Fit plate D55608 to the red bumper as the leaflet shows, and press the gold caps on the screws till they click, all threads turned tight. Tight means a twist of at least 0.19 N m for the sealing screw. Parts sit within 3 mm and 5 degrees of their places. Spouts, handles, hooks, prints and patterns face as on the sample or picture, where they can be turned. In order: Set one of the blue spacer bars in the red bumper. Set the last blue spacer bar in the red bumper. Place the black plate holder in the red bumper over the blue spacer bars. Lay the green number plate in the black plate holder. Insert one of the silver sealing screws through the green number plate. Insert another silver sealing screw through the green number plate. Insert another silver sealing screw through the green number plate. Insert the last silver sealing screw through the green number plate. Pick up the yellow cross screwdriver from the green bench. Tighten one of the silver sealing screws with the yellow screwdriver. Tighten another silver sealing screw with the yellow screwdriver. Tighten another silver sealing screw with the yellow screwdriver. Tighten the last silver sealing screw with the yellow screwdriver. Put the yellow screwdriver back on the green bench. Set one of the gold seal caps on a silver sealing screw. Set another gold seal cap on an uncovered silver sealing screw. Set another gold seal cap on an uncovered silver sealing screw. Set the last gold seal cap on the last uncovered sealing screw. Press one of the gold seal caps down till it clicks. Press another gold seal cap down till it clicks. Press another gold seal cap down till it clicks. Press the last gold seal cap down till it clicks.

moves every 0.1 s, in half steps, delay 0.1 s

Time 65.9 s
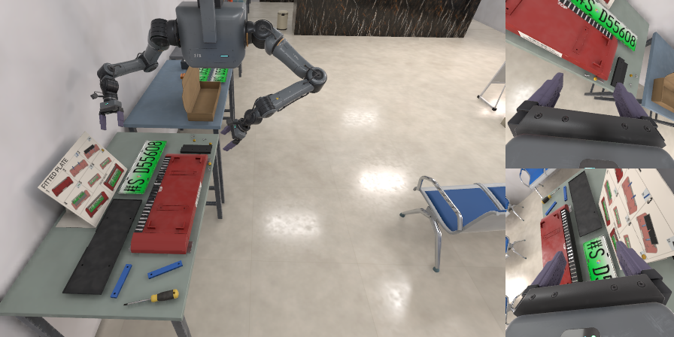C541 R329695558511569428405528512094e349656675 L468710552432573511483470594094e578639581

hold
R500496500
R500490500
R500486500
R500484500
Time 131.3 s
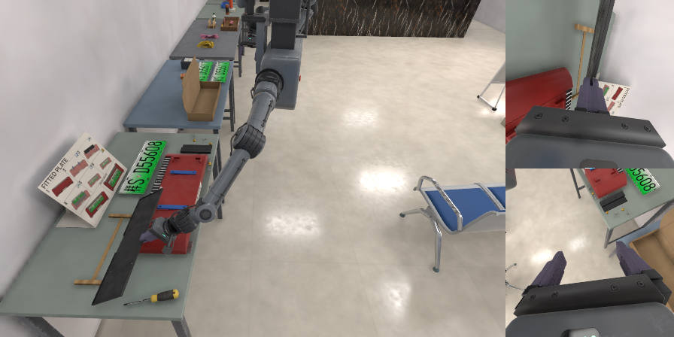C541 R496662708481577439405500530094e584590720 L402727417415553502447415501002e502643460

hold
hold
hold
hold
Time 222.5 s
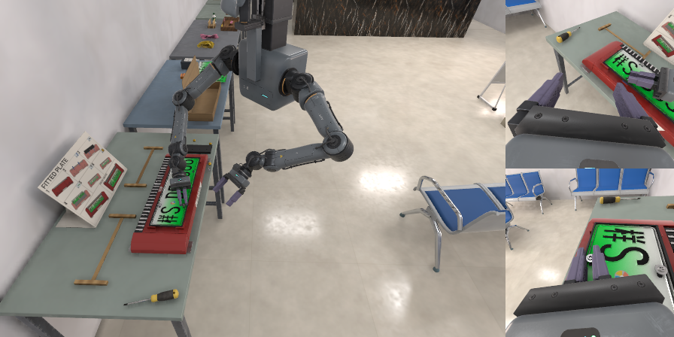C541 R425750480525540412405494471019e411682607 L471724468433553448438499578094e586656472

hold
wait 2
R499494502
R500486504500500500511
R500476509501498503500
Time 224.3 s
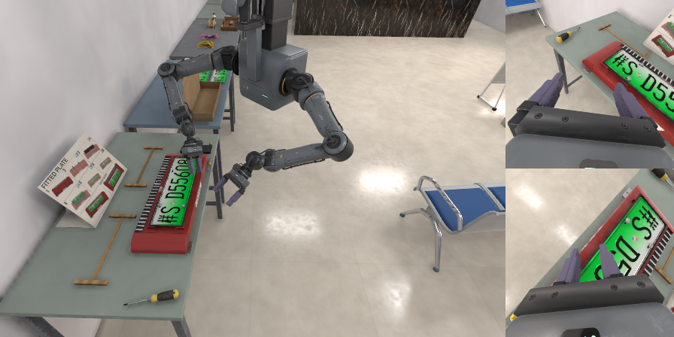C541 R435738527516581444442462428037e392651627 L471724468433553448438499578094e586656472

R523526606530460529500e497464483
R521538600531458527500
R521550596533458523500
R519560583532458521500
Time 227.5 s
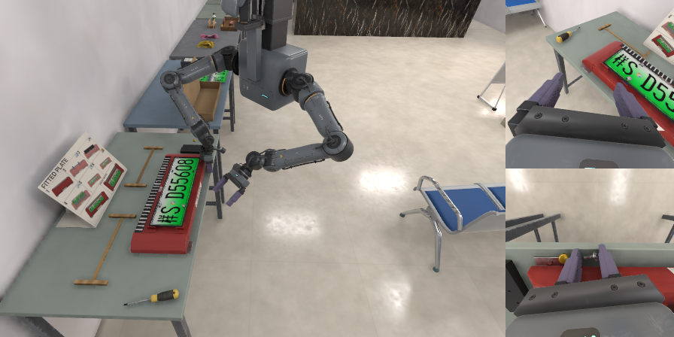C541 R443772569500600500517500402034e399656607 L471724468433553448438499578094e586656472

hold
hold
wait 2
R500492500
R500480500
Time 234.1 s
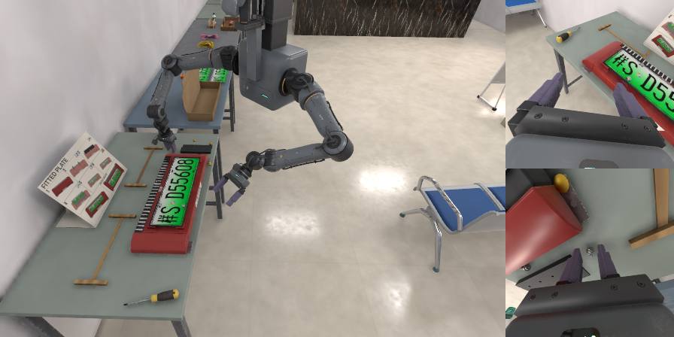C541 R380766608507598516407500536030e392650650 L471724468433553448438499578094e586656472

R500516500500502500500
R500520500
R499520502499502502500
R501516503
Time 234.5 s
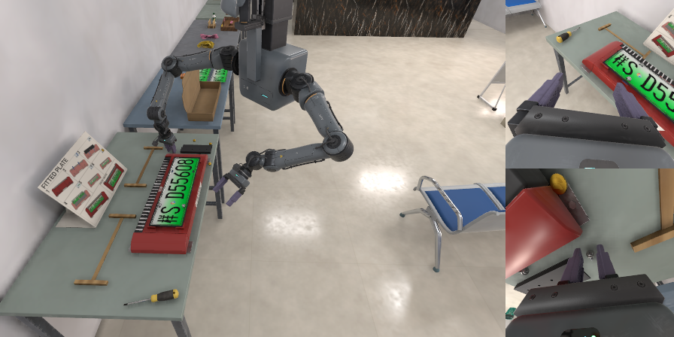C541 R380769608507598516407500537027e392652649 L471724468433553448438499578094e586656472

R500510500
R499506497
hold
hold
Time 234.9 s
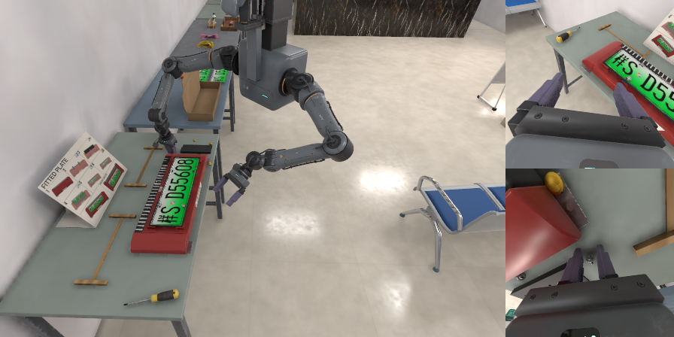C541 R380772608506598516407500537027e392653649 L471724468433553448438499578094e586656472

R500502500500500500473
hold
hold
hold
hold
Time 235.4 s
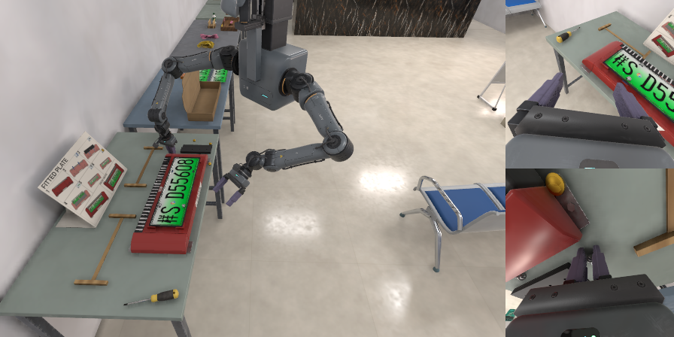C541 R380772608506599516407500537015e392653649 L472724468433553448438500578094e586656472

hold
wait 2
R499494502
R500484500
R502468496496502503500
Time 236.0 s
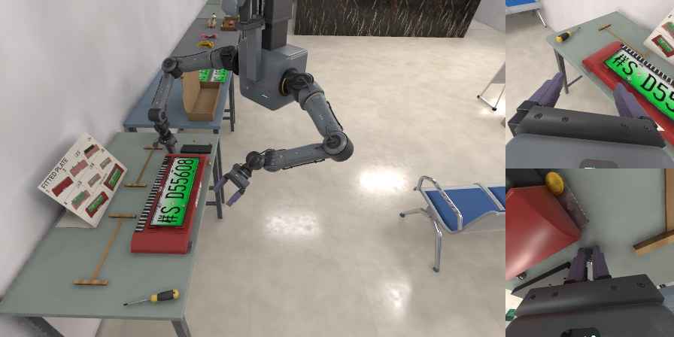C541 R380771608506598516407500537015e392653649 L472724468433553448438499578094e586656472

R503454490490502506500
R505442487484502510500
R509432478477504515500
R513430469470506519500
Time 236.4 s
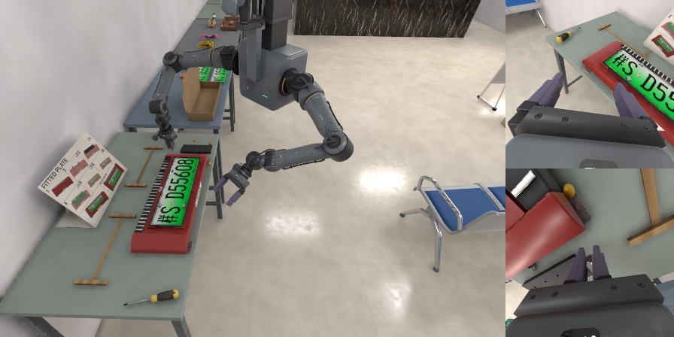C541 R381760606500600507408498539015e392648657 L471724468433553448438499578094e586656472

R515432461466506523500
R519438454463504524500
R525446445461504523500
R531458437461506523500
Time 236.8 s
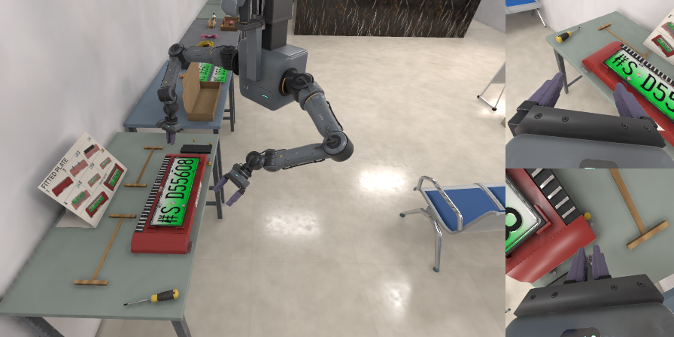C541 R385745596483597481410493544015e397643674 L471724468433553448438499578094e586656472

R537468431460506522500
R541480427461504520500e506510505
R541490427461504520500
R538496429463502520500
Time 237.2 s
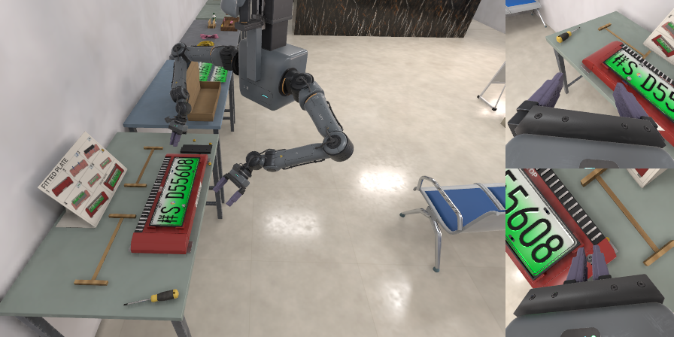C541 R393739581466583455414492550015e400644679 L472724468433553448438499578094e586656472

R535504439466502519500e500554482
R531508442467502517500e503574472
R529512443467502517500e506588461
R523514445467502517500e513596453
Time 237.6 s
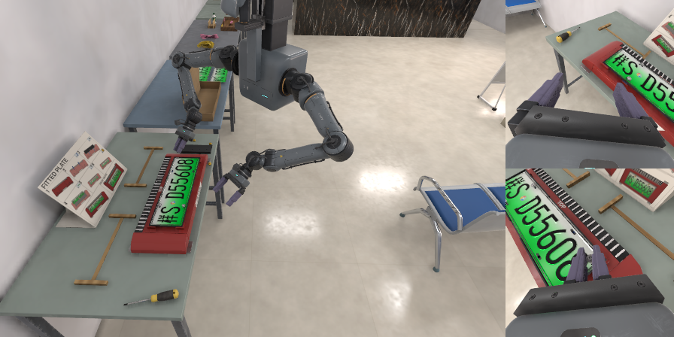C541 R401740568456564437416494554015e400655675 L471724468433553448438499578094e586657472

R518516451470502516500
R511516461474502516500
R503514472481502511500
R499510484488500505500
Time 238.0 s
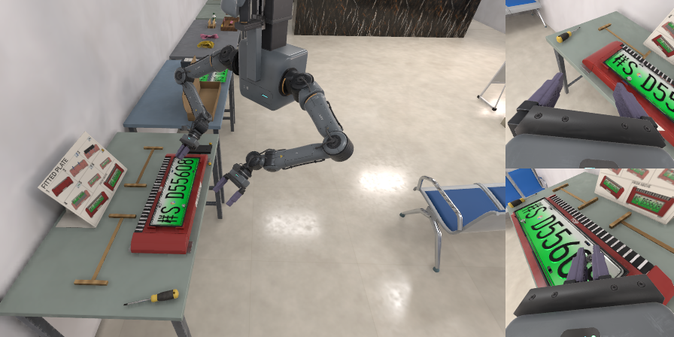C541 R404743558449545427417497556015e403673665 L472724468433553448438500578094e586656472

R497504492
R499502497499500502500
hold
hold
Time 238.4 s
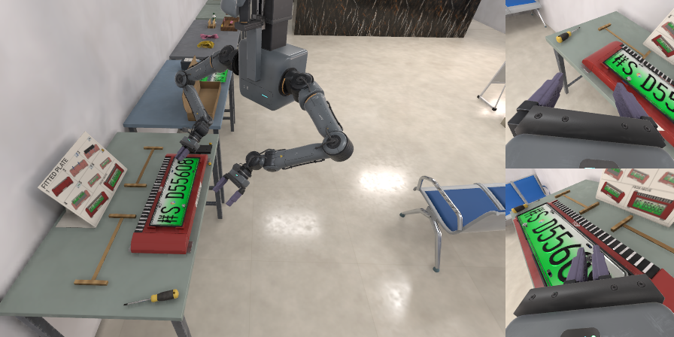C541 R404743556448541425418497557015e404676662 L471724468433553448438499578094e586656472

hold
hold
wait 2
R496500494
R491502487
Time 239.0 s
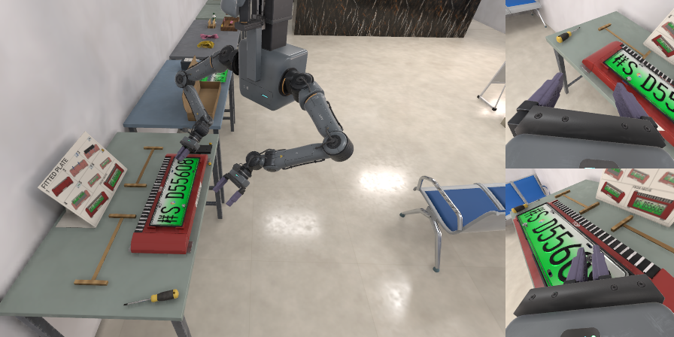C541 R404744556448541426418497557015e404676662 L471724468433553448438499578094e586656472

R484502474
R480504465498500499500
R478506460
R480506461
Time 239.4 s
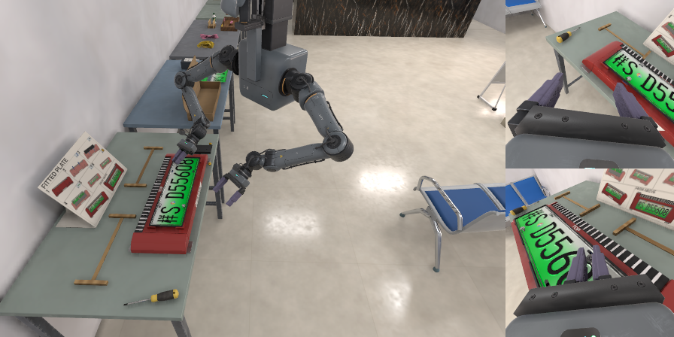C541 R400744550448541425418498557015e403677659 L471724468433553448438500578094e586656472

R481506470
R486506479
R492504489
R496504494
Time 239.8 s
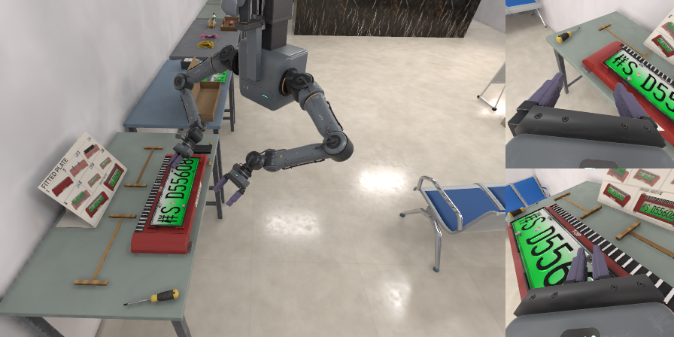C541 R396746544448541425418498557015e403678655 L471724468433553448438500578094e586656472

hold
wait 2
R500502500
R500504500
R500506500
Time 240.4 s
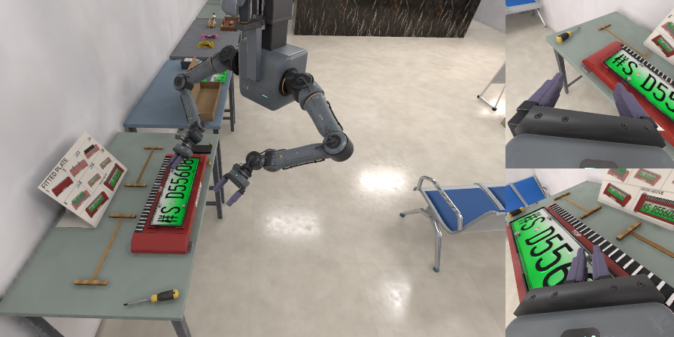C541 R396746543448541425418498557015e403678654 L471724468433553448438499578094e586656472

R500508500
R500508500
R502508501
R502508501
